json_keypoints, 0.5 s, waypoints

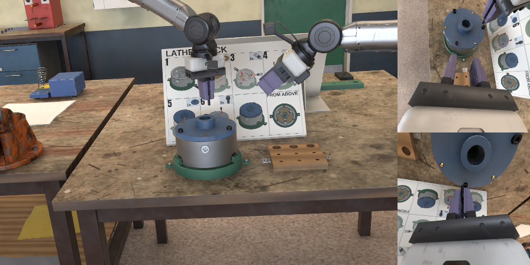R 369 -149 178, 0 0 -100, 78 -63 0, 5. L 385 30 221, 22 -74 -64, -96 -28 0, 30. Base. Camera 1381 438 499, -80 -49 -34, -50 86 -7
{"right": {"points": [368.4, -149.2, 297.9, 358.7, -141.0, 177.9, 378.5, -156.9, 177.9]}, "left": {"points": [358.4, 118.4, 297.6, 360.8, 23.3, 220.5, 408.3, 37.2, 220.7]}, "base": [0.0, 0.0, 0.000]}

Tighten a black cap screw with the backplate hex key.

{"right": {"points": [357.6, -168.5, 279.3, 349.7, -162.2, 159.3, 365.9, -173.9, 159.3]}, "left": {"points": [358.2, 118.4, 297.5, 360.5, 23.2, 220.3, 408.1, 37.2, 220.5]}, "base": [0.1, 0.0, 0.000]}
